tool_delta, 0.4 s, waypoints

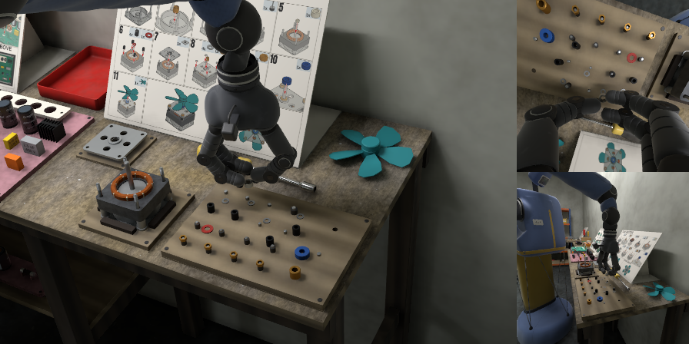R -67 717 900, 0 100 -1, -96 0 26, 3, tips 0 -15 159, 15 13 161, -15 8 159. Camera 766, -5 62 79, 100 7 0

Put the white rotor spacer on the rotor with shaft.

R523646433499500500497t500502499i500496498m500499500
